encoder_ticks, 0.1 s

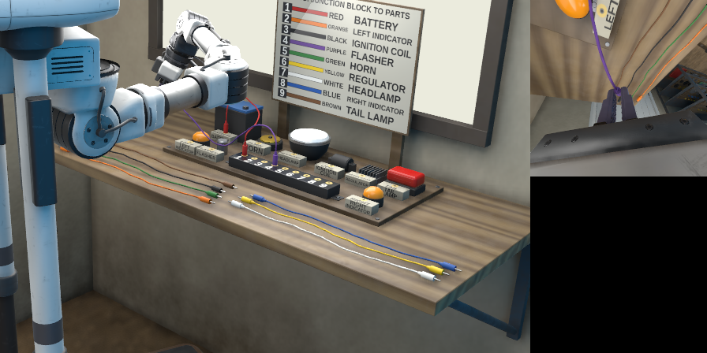R joints -12 93 -84 69 112 -85 117, 603 511 130, -33 25 -91, -59 -81 -1, 10. Torso joints 628. Base. Camera -218 -1372 727, 49 80 -36, 86 -51 5
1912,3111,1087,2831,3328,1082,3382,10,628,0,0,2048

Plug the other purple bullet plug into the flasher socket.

1898,3165,1061,2824,3316,1029,3319,0,628,0,0,2048
